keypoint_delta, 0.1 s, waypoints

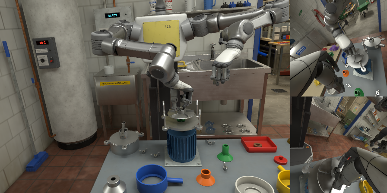R 130 360 851, 1 100 -1, 83 0 56, 8, tips 17 34 122, 18 68 124, 7 48 68, -11 45 60. L 295 261 857, 0 100 1, 77 -1 63, 9, tips 17 -33 122, 18 -69 124, 7 -47 80, -11 -43 72. Base. Camera 602, -2 32 95, 100 7 0

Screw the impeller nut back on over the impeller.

R503500501516500494479500509t499500500i501498499m500500500r500500500 L501500501496500496503500501t500500500i500500501m500500500r500500500 B500500500
